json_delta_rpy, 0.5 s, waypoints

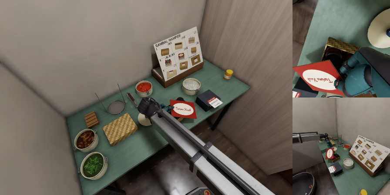R 665 -277 142, -37 -90 -22, 29 12 -95, 0, tips 14 40 123, 23 54 121, 7 53 124, -8 28 64, -17 30 57. Base. Camera 405 125 847, 49 -40 -77, -72 -68 -11

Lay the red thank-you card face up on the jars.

{"arm": {"position": {"x": 4.7, "y": 2.8, "z": 0.3}, "rotation": {"roll": -1.0, "pitch": 7.9, "yaw": 21.2}, "thumb": {"thumb_x": -0.6, "thumb_y": 16.0, "thumb_z": -6.9}, "index": {"index_x": -1.1, "index_y": -5.9, "index_z": -1.9}, "middle": {"middle_x": -1.6, "middle_y": -9.1, "middle_z": -4.9}, "ring": {"ring_x": -0.2, "ring_y": 0.1, "ring_z": -1.9}, "little": {"little_x": 0.6, "little_y": 0.0, "little_z": 0.9}}}
